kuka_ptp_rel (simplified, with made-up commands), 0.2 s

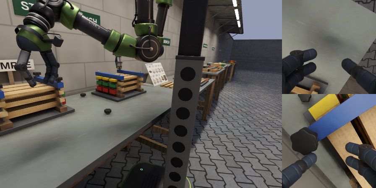R joints 19 2 106 -17 -71 -154, 500 -396 212, 0 0 -100, -71 70 0, 43, tips 0 -27 144, 12 33 147, -12 33 146. L joints 40 -11 128 -32 -91 -133, 297 479 257, 0 0 -100, -9 100 0, 37, tips 0 28 145, 12 -26 146, -12 -27 147. Torso joints 816. Base. Camera -138 798 354, 31 -91 -28, -94 -34 4

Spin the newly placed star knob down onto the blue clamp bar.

R: PTP_REL {A1 2.51, A2 0.11, A3 0.01, A4 1.61, A5 0.60, A6 -2.45}
R: GRIP(51.8)
R: SET_thumb({thumb_x 0.0, thumb_y -2.3, thumb_z 1.0})
L: PTP_REL {A1 0.33, A2 -0.20, A3 0.25, A4 0.22, A5 0.15, A6 -0.21}
L: GRIP(37.5)
SET_base({forward 0.3, left 0.2, turn_left 0.05})
